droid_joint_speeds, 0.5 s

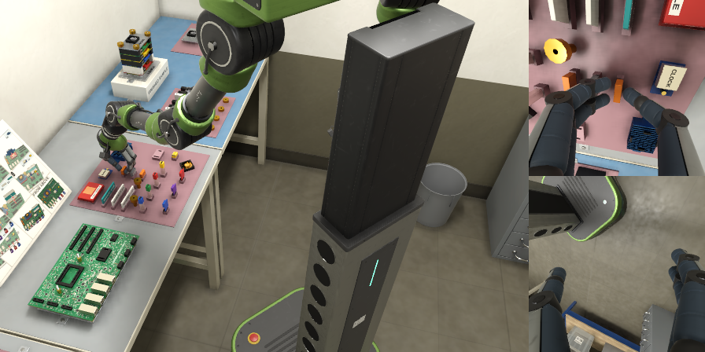R joints 35 19 32 -4 -109 -6, 293 -378 799, -26 18 -95, 83 -46 -31, 126, tips 0 -75 146, 12 74 147, -12 74 147. L joints 10 27 46 -23 -46 -136, 627 334 889, -9 -9 -99, 75 65 -12, 15, tips 0 16 145, 12 -16 147, -12 -16 147. Torso joints 835. Base. Camera -585 657 2000, 57 -43 -70, -58 -81 2

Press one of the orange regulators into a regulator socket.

[0.00, 0.00, 0.00, 0.00, 0.00, 0.00, 0.00, 0.000, 0.000, 0.000, 0.000, 0.000, 0.000, 0.000, 0.000, 0.000, 0.01, 0.00, 0.00, 0.03, 0.02, -0.03, 1.00, 0.000, -0.014, 0.000, 0.000, 0.014, 0.001, 0.000, 0.014, 0.001, 0.000, 0.000, 0.000, 0.000]
